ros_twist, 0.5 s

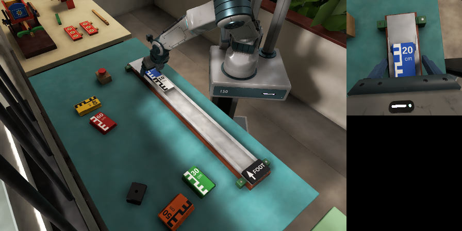R 86 -411 52, -36 -33 -87, -66 75 0, 90. Base. Camera 998 -218 785, -65 -6 -75, -9 100 -1

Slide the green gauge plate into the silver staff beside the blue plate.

twist: {linear: {x: 0.129, y: 0.019, z: 0.065}, angular: {x: -0.11, y: -0.13, z: 0.06}}
gripper: {position: 0.090}
cmd_vel: {linear: {x: 0.000, y: 0.000}, angular: {z: 0.000}}
